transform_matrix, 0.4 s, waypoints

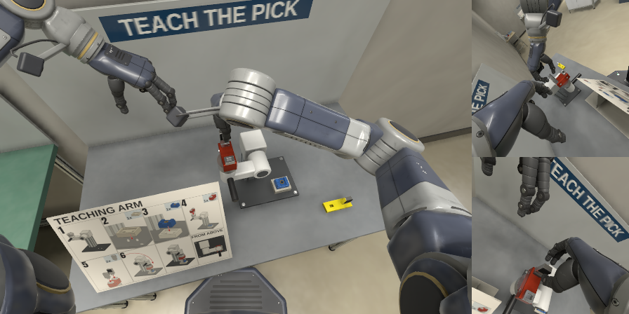R 451 31 374, 4 1 -100, 97 25 4, 27, tips 14 25 124, 23 68 125, 6 68 126, -10 40 64, -22 40 58. L 462 200 434, 0 0 -100, 0 100 0, 87, tips 15 4 125, 24 -97 126, 6 -98 125, -10 -40 66, -21 -39 60. Base. Head 0 57. Camera 104 1 790, 54 0 -84, 0 -100 0
right matrix: -0.250 0.967 0.041 0.451 0.968 0.250 0.013 0.031 0.003 0.043 -0.999 0.374; gripper: 0.027; thumb: 0.014 0.025 0.124; index: 0.023 0.068 0.125; middle: 0.006 0.068 0.126; ring: -0.010 0.040 0.064; little: -0.022 0.040 0.058
left matrix: -1.000 -0.004 0.001 0.462 -0.004 1.000 0.001 0.200 -0.001 0.001 -1.000 0.434; gripper: 0.087; thumb: 0.015 0.004 0.125; index: 0.024 -0.097 0.126; middle: 0.006 -0.098 0.125; ring: -0.010 -0.040 0.066; little: -0.021 -0.039 0.060
base: 0.000 0.000 0.000
head: 0.001 0.994

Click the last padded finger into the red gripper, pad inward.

right matrix: -0.250 0.967 0.042 0.460 0.968 0.249 0.014 0.002 0.003 0.044 -0.999 0.392; gripper: 0.030; thumb: 0.015 0.023 0.124; index: 0.023 0.070 0.125; middle: 0.006 0.070 0.126; ring: -0.010 0.040 0.065; little: -0.022 0.039 0.059
left matrix: -1.000 -0.004 0.001 0.463 -0.004 1.000 0.002 0.200 -0.001 0.002 -1.000 0.434; index: 0.024 -0.096 0.126; little: -0.021 -0.039 0.059
head: 0.001 0.993
